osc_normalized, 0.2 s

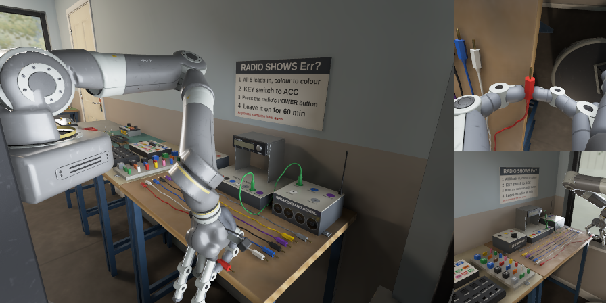R 200 -335 877, 27 -9 -96, -88 38 -28, 8, tips 0 -19 157, 30 114 165, 0 12 159, -30 115 165. Base. Camera -263 -508 1323, 90 32 -29, 34 -94 1

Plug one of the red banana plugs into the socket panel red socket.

[0.010, 0.115, 0.032, 0.130, 0.147, 0.420, 1.00, 0.000, 0.008, -0.002, 0.000, -0.029, 0.015, 0.000, -0.007, -0.005, 0.000, -0.025, 0.018, 0.000, 0.000, 0.000]
